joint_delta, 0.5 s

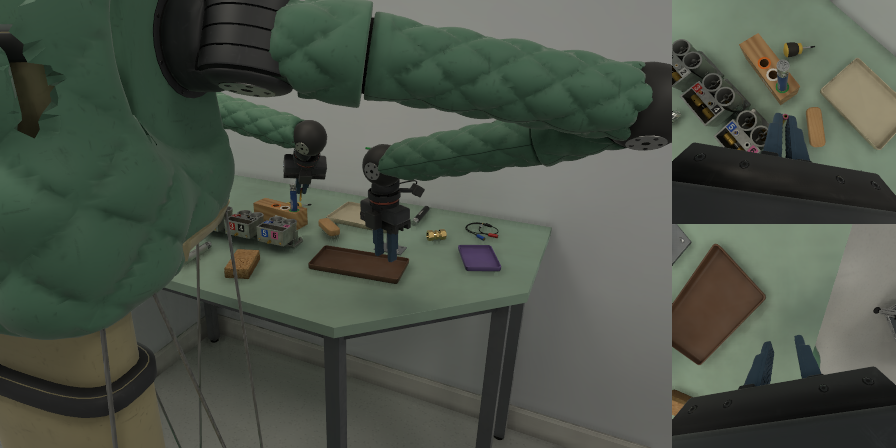R joints 67 72 -105 135 53 -71 101, 463 -326 118, 6 -3 -100, -48 -88 0, 30. L joints 73 22 -102 108 43 -100 119, 693 -10 154, 44 35 -83, 50 -86 -10, 6. Torso joints 850. Base. Camera -571 -628 658, 85 35 -40, 37 -93 -1

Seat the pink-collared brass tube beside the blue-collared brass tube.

R500500500498501501499500 L521501348626278454502498 B500500500
